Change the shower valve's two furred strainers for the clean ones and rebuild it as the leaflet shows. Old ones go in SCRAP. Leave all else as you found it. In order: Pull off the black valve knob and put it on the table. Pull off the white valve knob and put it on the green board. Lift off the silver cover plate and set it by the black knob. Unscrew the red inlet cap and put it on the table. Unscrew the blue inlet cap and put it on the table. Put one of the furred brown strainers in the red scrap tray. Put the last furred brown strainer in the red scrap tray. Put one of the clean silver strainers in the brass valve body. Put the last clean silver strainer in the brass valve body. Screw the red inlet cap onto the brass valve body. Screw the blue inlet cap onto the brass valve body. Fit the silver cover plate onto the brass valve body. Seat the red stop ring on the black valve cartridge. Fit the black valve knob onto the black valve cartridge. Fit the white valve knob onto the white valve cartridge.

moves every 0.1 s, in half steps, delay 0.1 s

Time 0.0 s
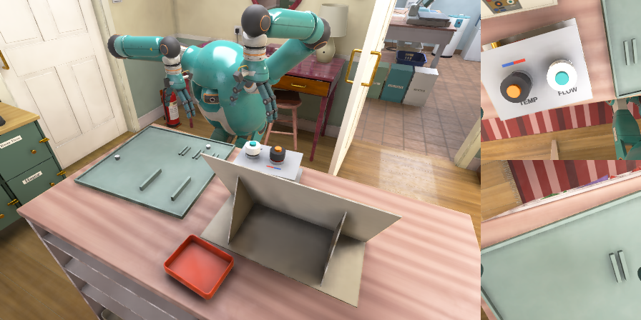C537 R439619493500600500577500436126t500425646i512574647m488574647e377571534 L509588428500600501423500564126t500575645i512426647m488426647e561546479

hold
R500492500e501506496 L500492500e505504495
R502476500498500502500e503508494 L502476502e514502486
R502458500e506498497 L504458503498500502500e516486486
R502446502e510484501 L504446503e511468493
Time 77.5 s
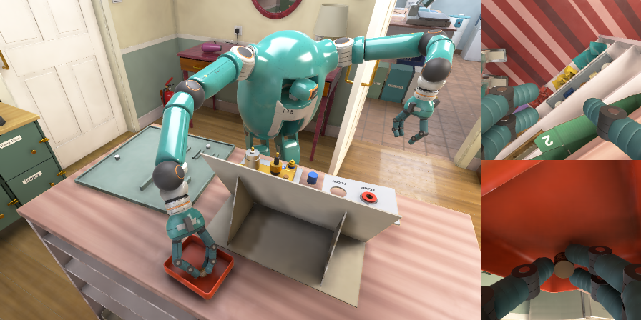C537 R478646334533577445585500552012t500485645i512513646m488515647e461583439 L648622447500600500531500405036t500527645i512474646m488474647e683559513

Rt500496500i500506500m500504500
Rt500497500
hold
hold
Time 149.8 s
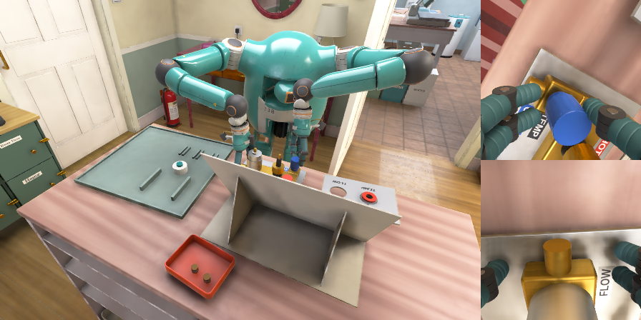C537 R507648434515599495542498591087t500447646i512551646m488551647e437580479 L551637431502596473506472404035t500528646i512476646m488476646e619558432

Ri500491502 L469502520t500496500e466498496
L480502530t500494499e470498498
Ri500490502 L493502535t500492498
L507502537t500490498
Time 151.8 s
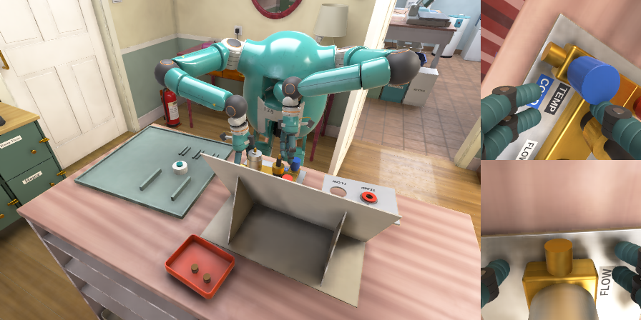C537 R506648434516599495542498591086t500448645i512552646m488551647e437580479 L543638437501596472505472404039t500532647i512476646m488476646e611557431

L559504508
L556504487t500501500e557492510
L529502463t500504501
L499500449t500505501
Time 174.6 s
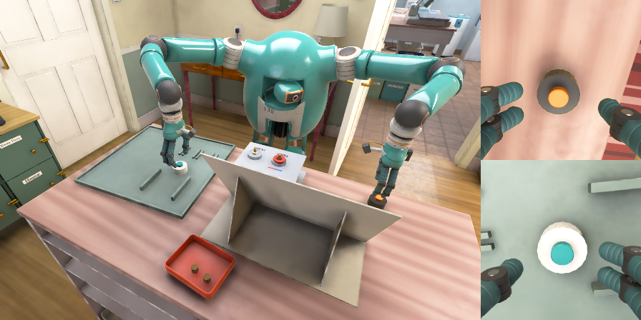C537 R448636433500600500458500409062t500460645i512539647m488539647e421565501 L608635396500600500538500592062t500540646i512461647m488461647e659567450

L502516500e500498500
hold
L498500500
hold
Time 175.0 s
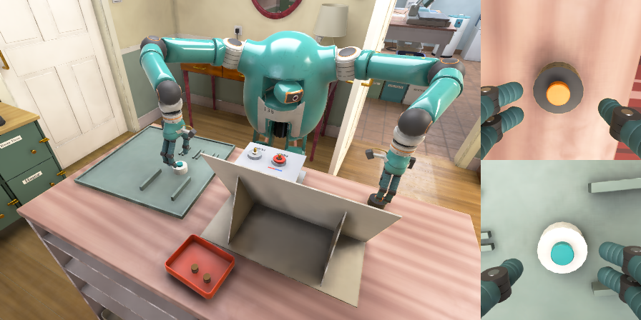C537 R448636433500600500458500409062t500460645i512539647m488539647e421566501 L610639395500600500542500591062t500540646i512461647m488461647e660568450

R500502500 L500502500
R500516500 L498514500
R500528500 L498526500
R500534500 L500534500
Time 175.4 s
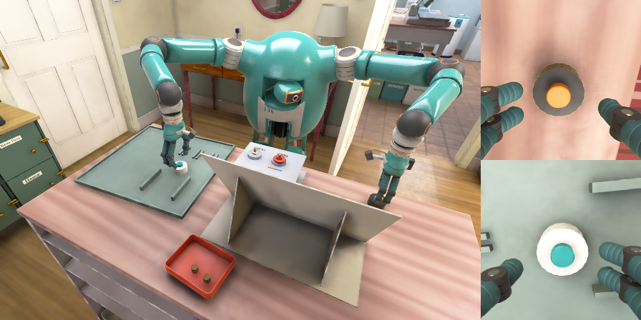C537 R448638433500600500458500409062t500460645i512539647m488539647e421566501 L610641396500600500542500591062t500540646i512461647m488461647e659568450

R500534500 L500534498
R500530500 L500528498
R500524500 L500522500
L500512500
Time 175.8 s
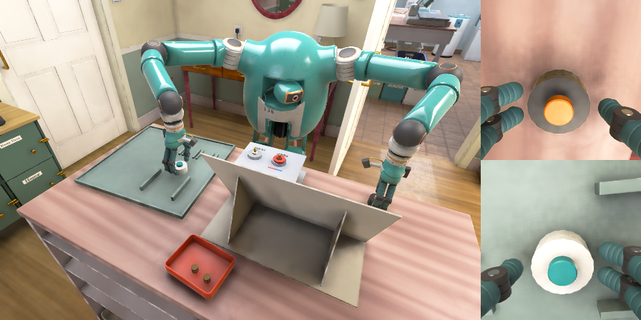C537 R448645433500600500458500409062t500460645i512539647m488539647e421570500 L610648395500600501542500591062t500540646i512461647m488461647e659572449

L500506500
R500500500
Rt500508500i500492500m500492500 Lt500492500i500508500m500509500
Rt500512500i500488500m500488500 Lt500488500i500512500m500512500
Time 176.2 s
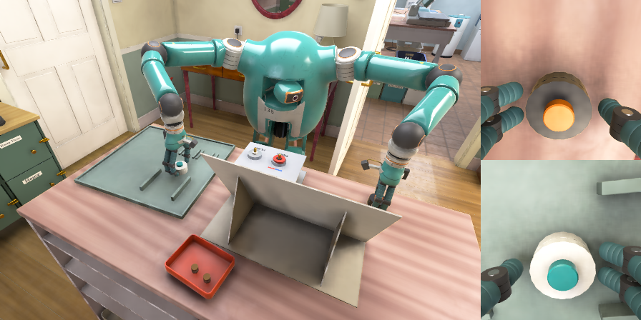C537 R448646433500600500458500409062t500460645i512539647m488539647e421570500 L610649395500600500542500591062t500540646i512461647m488461647e659572449

Rt500512500i500488500m500488500 Lt500488500i500512500m500512500
Rt500503499i500497499m500497499 Lt500496499i500503499m500503499
Rt500513496i500491497m500490497 Lt500486496i500510497m500510497
Rt500526491i500482494m500481494 Lt500473490i500519494m500520494
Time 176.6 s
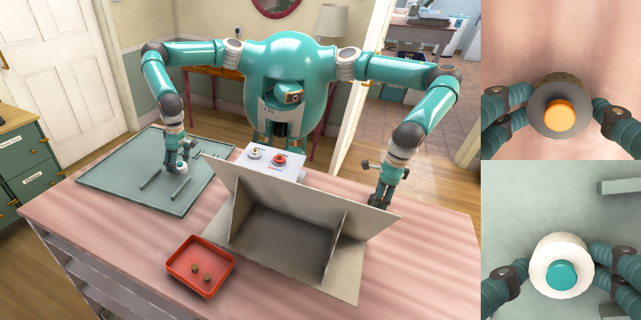C537 R447646433500600500458500409046t500468645i512530647m488531647e421570500 L610649395500600500542500591046t500532646i512469647m488469647e659572449

Rt500533487i500475492m500474492 Lt500466485i500526491m500527491
Lt500467486i500526492
Rt500533486i500474492m500472491 Lt500467486i500527491m500528491
Li500528491
Rt500532487
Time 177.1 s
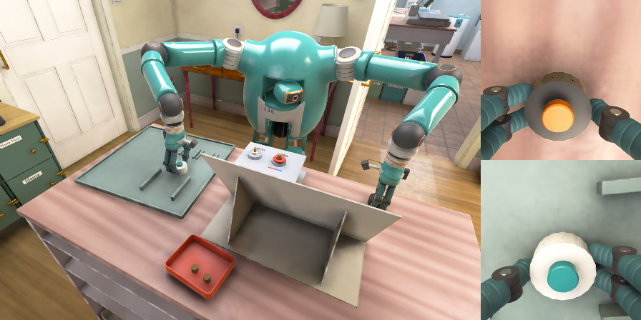C537 R447646433500600500458500409042t500471644i512529646m488530646e421570500 L610649395500600500542500591042t500529645i512470646m488470646e659572449

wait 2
R500482500 L498480502
R506464503 L489460505
R522456513e501474504 L462450513
R543458526 L432450523
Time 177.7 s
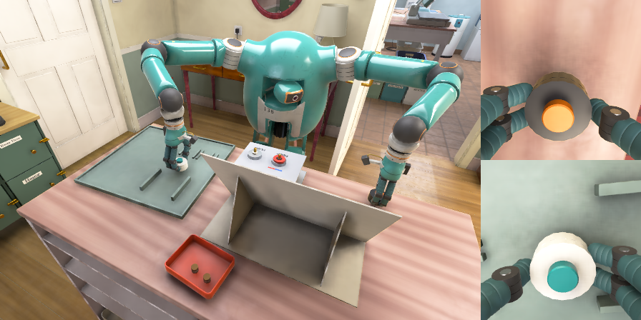C537 R450640434500600500458500409042t500471644i512529646m488530646e421567501 L606642397500600500542500591042t500529645i512470646m488470646e658570449

R566456537 L411448529
R581456547 L403448534
R584454549 L399450535e450480467
R584456549 L399452535
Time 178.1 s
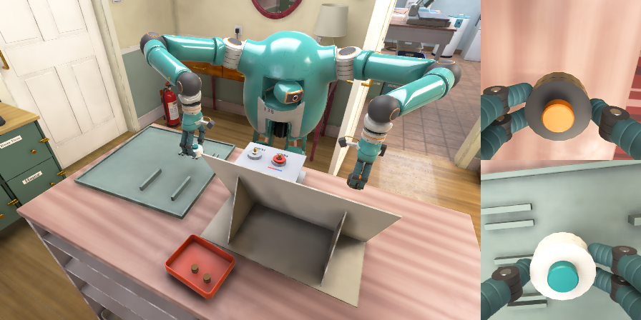C537 R464631442499600500458499409042t500471644i512529646m488530646e421563502 L588632403500600500542500591042t500529645i512470646m488470646e652568444

R579460545 L394456536
R569464539e516476484 L392458536
R551474529e511478489 L394464536
R532484518 L394466536
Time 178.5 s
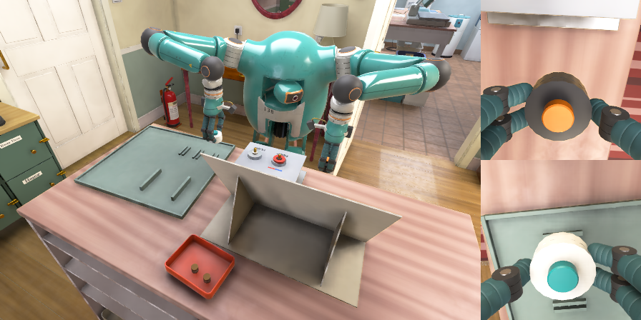C537 R480623451499600500458499409042t500471644i512529646m488530646e423558500 L565622411500600500542500591042t500529645i512470646m488470646e638564437

R515494510 L399472533
L409476530
L434484524
L458490515
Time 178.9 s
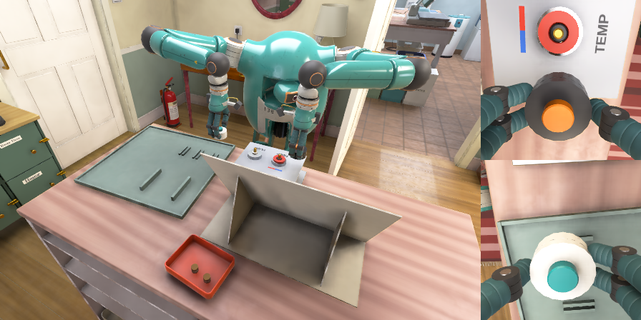C537 R483621453500600500458500409042t500471644i512529646m488530646e424556499 L545617418500600500542500591042t500529645i512470646m488470646e620562432

L479494507
hold
hold
hold
L487506506
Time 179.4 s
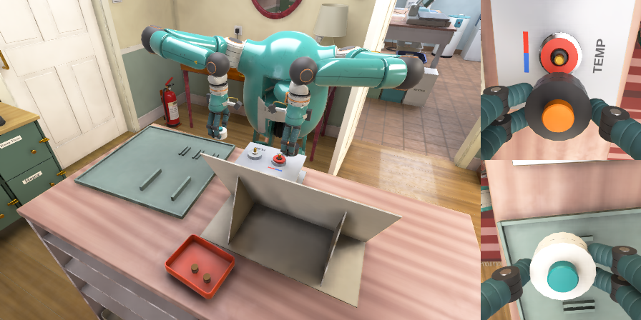C537 R483621453500600500458500409042t500471644i512529646m488530646e424556499 L541616420500600500542500591042t500529645i512470646m488470646e615561431

L472512512e474496499
L466518514e470500498
L470518512
L483520506
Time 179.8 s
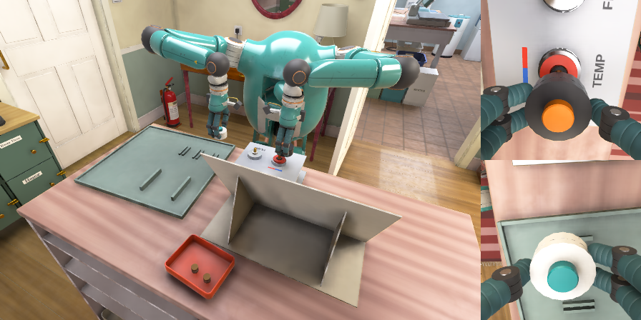C537 R483621453500600500458500409042t500471644i512529646m488530646e424556499 L536618422500600500542500591042t500529645i512470646m488470646e610561431

L496520501
L500522500
L500522500
L502524500
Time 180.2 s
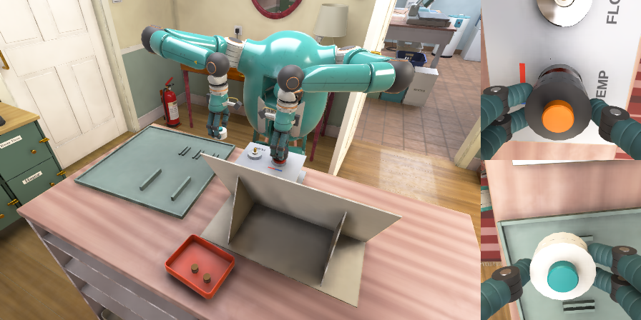C537 R483622453500600500458500409042t500471644i512529646m488530646e424556499 L533623423500600500542500591042t500529645i512470646m488470646e608564430

L502524500
L502530500
L502538498
L502538498
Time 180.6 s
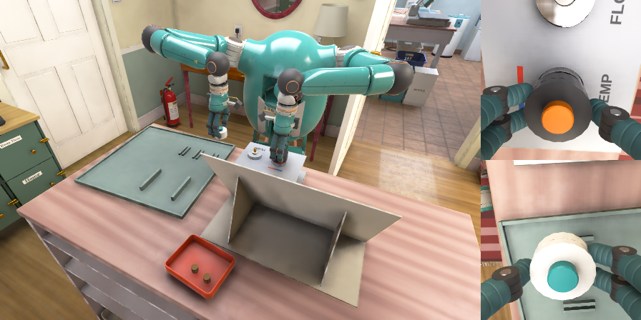C537 R483621453500600500458500409042t500471644i512529646m488530646e425556499 L533625423499600499542501591042t500529644i512470646m488471646e608565430

Li500526493m500526492
hold
L504534501
L504532501
L504522501
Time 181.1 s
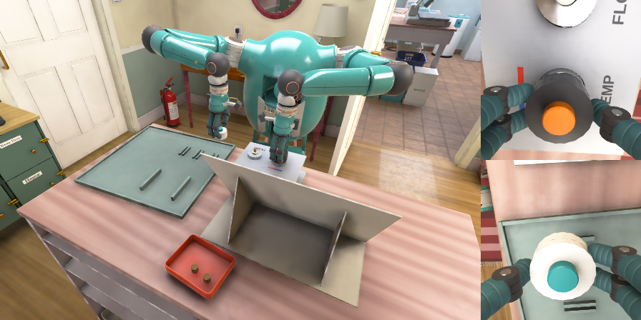C537 R483622453500600500458500409042t500471644i512529646m488530646e424556499 L533625423499600499542502591042t500530644i512471645m488471645e609565430

L504510501
L502502500
L502494500
L502492500
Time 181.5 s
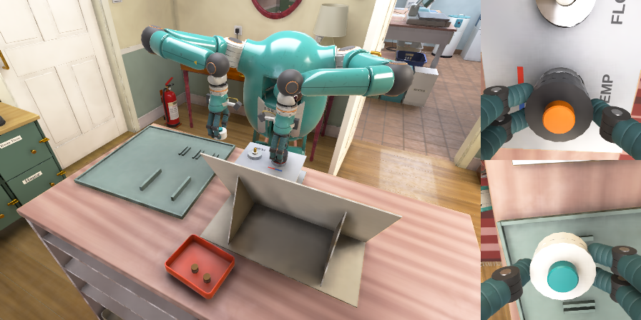C537 R483622453500600500458500409042t500471644i512529646m488530646e424556499 L533625423499600500542500591042t500530644i512470646m488471646e608565430

hold
hold
hold
Lt500474491i500521494m500521494
Lt500491498i500507499m500507499
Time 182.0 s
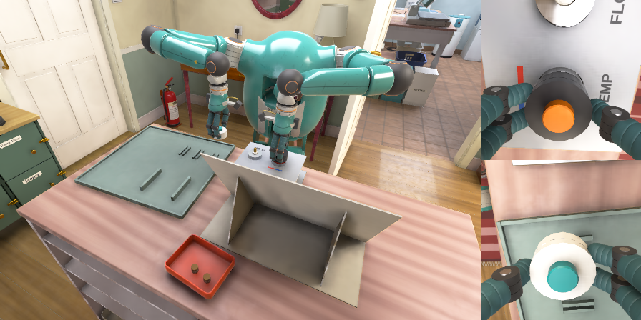C537 R483621453500600500458500409042t500471644i512529646m488530646e424556499 L533624423500600500542500591043t500530645i512470646m488471646e608565430

Lt500501500i500499500m500499500
Lt500502500i500498500m500498500
Lt500503500i500497500m500497500
L502498500t500504500i500497500m500497500
Lt500505500i500495500m500495500
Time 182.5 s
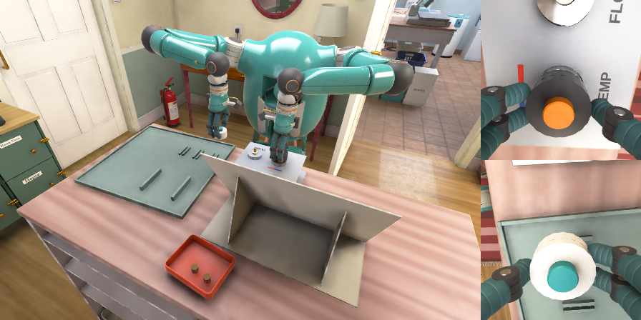C537 R483621453500600500458500409042t500471644i512529646m488530646e424556499 L534624423500600500542500591049t500533645i512467646m488468646e608564430

hold
Lt500503500i500498500
hold
R502500498 L500498500
R516496488 L500480500
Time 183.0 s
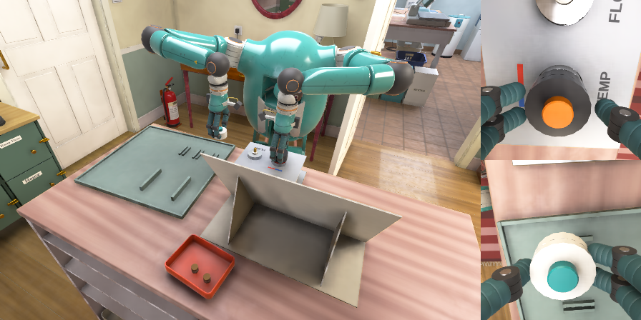C537 R483621453500600500458500409042t500471644i512529646m488530646e424556499 L534624423500600500542500591057t500537645i512463646m488463646e608564430

R534490474 L504462499
R556482457 L526454489
R572478445 L554456477
R581476440 L581460466
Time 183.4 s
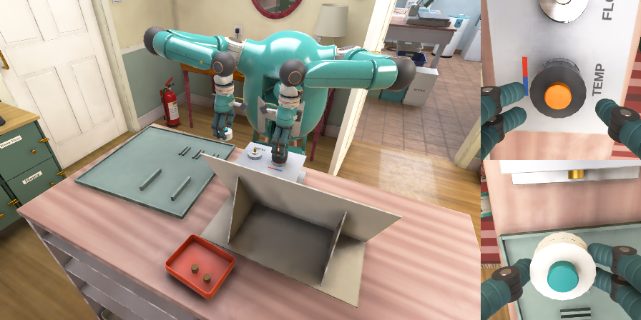C537 R492619446500600500458500409042t500471644i512529646m488530646e433556487 L537616421500600500542500591057t500538645i512463646m488463646e614560431

R576478445 L598462461
R558484459 L600464461e580482523
R536488472e536490474 L589468465e567480525
R516494486 L564476474e548490518
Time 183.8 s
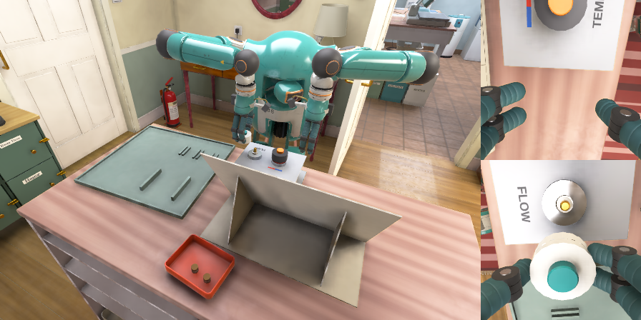C537 R505615436500600501458500409042t500471644i512529646m488530646e443555477 L555608413499600500542500591057t500538645i512463646m488463646e627557434

L541482483
L519494492
hold
L500500500
